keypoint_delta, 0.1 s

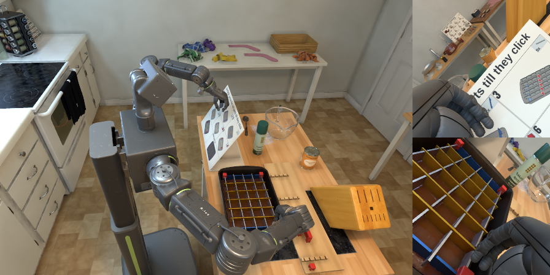R 320 913 572, 4 100 -1, -6 1 100, 21, tips 11 22 105, 20 56 105, 5 55 105, -8 36 47, -18 35 43. L 94 721 1086, 6 100 -1, -99 6 11, 9, tips 13 -29 104, 20 -50 106, 5 -50 105, -8 -33 55, -18 -33 50. Base. Camera 1894, 2 64 77, 100 -3 0

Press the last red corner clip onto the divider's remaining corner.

R509475487492499495504499503t500499500i500501500m500501500r500499503l500499503 L500500500495500501504500500t500501500m500500500r500500500l500500499 B500500500
